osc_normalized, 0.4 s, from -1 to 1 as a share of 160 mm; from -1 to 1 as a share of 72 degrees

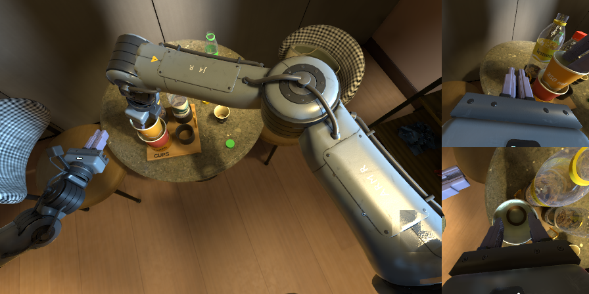R 563 172 988, 17 26 -95, 85 -53 1, 52. L 536 315 969, 92 -23 -30, -24 -97 0, 8. Base. Camera 215 -9 1541, 36 -6 -93, -17 -99 0

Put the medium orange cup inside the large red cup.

[0.003, 0.000, -0.357, 0.000, 0.000, 0.000, -0.15, 0.000, 0.000, 0.000, 0.000, 0.000, 0.000, 0.80, 0.000, 0.000, 0.000]
